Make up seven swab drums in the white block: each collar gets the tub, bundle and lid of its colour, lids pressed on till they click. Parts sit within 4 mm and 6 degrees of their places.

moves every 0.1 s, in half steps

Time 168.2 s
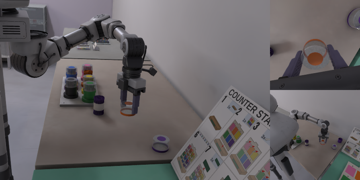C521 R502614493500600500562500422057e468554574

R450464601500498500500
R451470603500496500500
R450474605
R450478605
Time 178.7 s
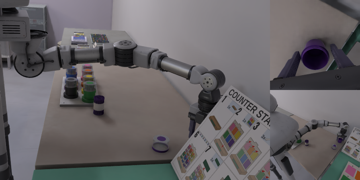C521 R570633473500600500574500433072e497571526

hold
hold
hold
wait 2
R500464500
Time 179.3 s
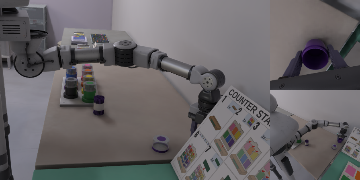C521 R570633473500600500574500433057e497571527

R500430500
R500410500
R500412500
R500412500
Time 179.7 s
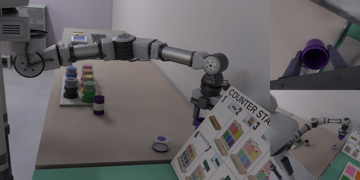C521 R570617473500600500574500433057e496563525

R500418500
R500448500
hold
R500500500
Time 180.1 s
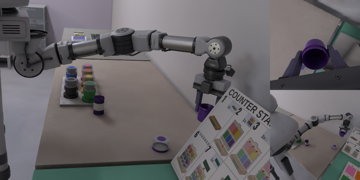C521 R570605473500600500574500433057e495558522

hold
B499501500
B491502500
B476504500
